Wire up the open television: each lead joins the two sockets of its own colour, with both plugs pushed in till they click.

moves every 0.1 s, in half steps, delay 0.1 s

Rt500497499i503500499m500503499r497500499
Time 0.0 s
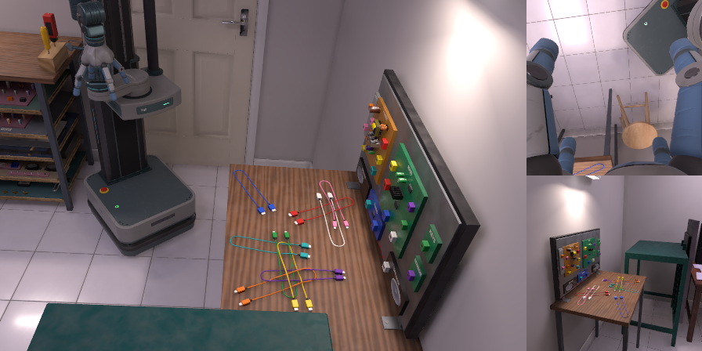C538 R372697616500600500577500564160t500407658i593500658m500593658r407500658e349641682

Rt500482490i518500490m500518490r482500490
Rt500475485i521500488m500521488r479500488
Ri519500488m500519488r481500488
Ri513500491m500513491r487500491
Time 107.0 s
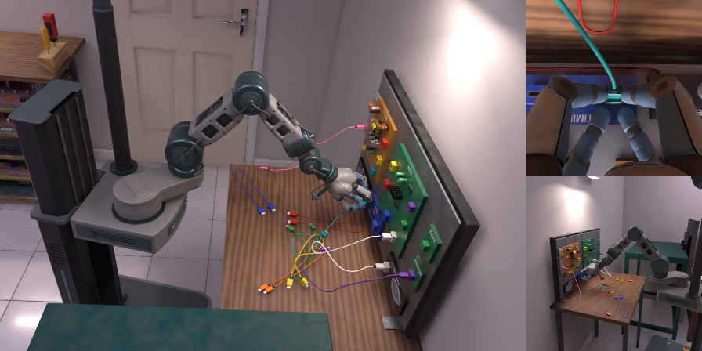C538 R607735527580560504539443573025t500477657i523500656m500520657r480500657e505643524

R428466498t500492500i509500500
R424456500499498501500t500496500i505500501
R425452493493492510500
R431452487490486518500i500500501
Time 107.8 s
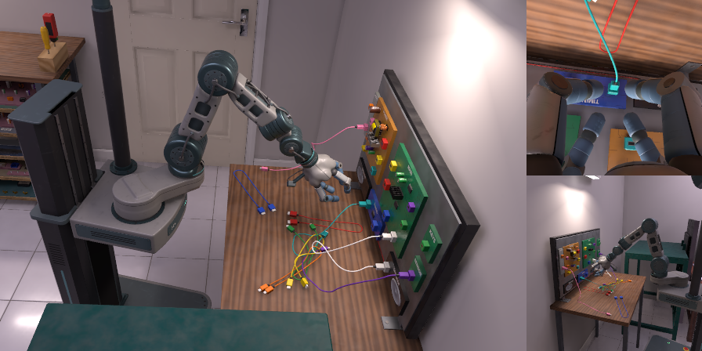C538 R582723524570572507537456582042t500469657i531500657m500530657r470500657e483629521

R492496469484458538500
R493506470486458537500
R493528470487456535500
R494554472491456534500
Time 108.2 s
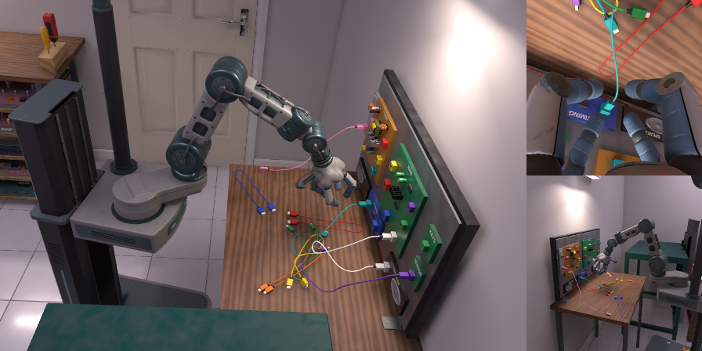C538 R580723517541590513517478596042t500469658i531500657m500530657r470500657e490631514

R496576476494462528500
R496588482496470521500
R496580490496482513500
R497564494497492506500
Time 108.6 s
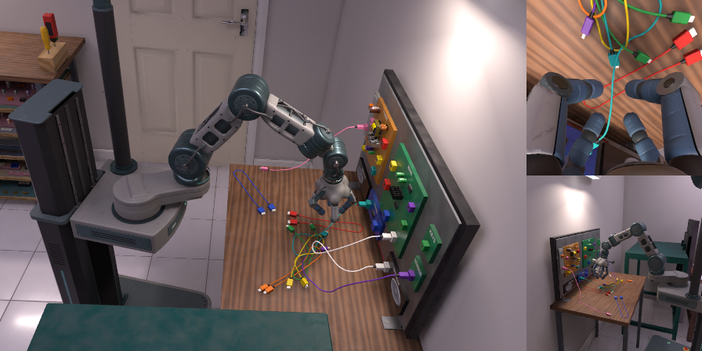C538 R578738512517597516494485599042t500469658i531500657m500530657r470500657e506639507

R499536499
R499512499500500500500
hold
R500500500
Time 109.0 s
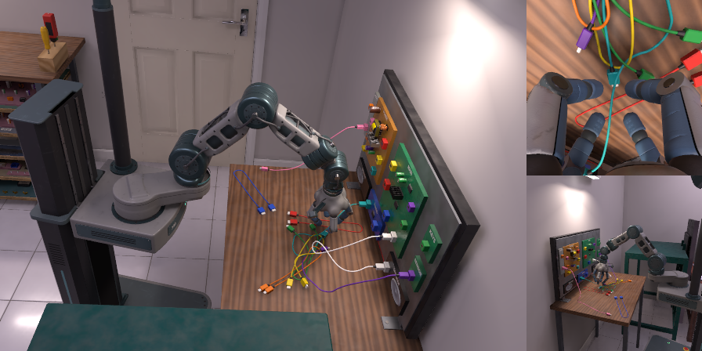C538 R578747512513598516490485598042t500469658i531500657m500530657r470500657e510642506

hold
R513500493506502494500
R535500479516504487500
R554506469523508480500
R558518473525510477500
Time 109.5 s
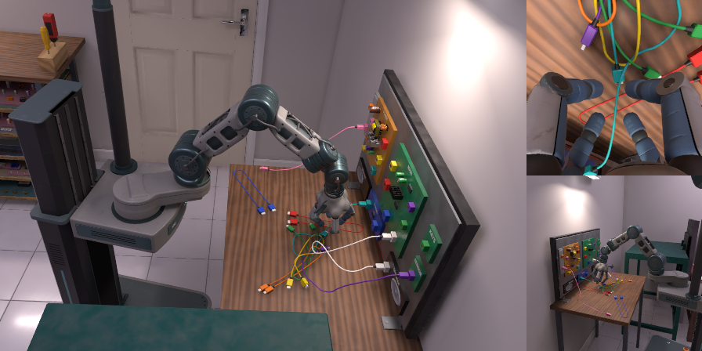C538 R581747510517596520491481598042t500469658i531500657m500530657r470500657e512643503

R550530493524510476500
R537538511521510479500
R517536525513508487500
R496528535500504500500
